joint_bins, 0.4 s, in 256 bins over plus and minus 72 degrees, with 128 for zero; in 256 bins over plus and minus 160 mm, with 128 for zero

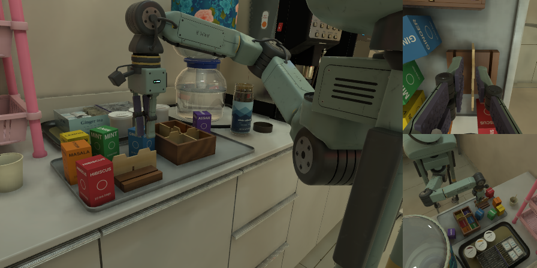R joints 31 112 -69 112 -61 100 -9, 570 210 117, 0 0 -100, -99 -12 0, 16. Torso joints 619. Base. Camera 7 463 320, 76 -56 -33, -58 -81 5

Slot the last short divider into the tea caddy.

125 129 127 128 128 127 130 34 128 128 128 128
